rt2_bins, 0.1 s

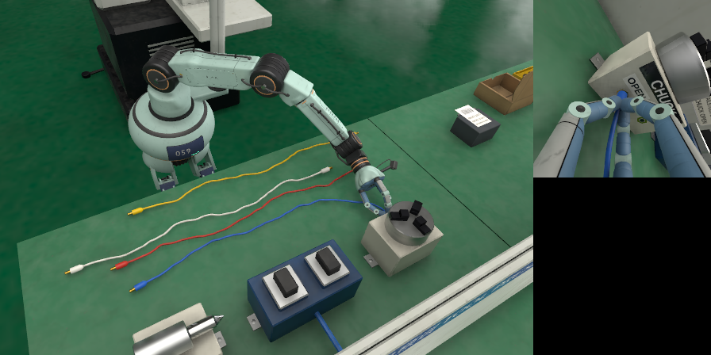R 680 427 51, 96 -7 -26, 6 -89 46, 2, tips 0 -9 146, 4 3 144, -11 9 148. Base. Camera 1093 -252 951, -58 34 -74, 48 88 3

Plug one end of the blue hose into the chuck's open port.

0 125 128 128 128 128 128 255 128 128 128 128 128 128 128 128 128 128 128 128
